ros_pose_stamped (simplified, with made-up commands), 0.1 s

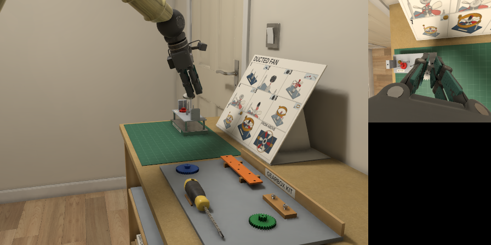R 860 -308 163, 37 -13 -92, -84 -48 -27, 15. Base. Camera -169 -917 360, 82 52 -25, 53 -85 -1
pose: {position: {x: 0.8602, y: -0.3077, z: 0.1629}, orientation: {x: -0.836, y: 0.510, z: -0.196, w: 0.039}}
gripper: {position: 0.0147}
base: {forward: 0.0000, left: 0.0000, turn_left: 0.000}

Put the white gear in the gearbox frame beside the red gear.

pose: {position: {x: 0.8971, y: -0.2743, z: 0.1566}, orientation: {x: -0.828, y: 0.536, z: -0.162, w: -0.018}}
gripper: {position: 0.0089}
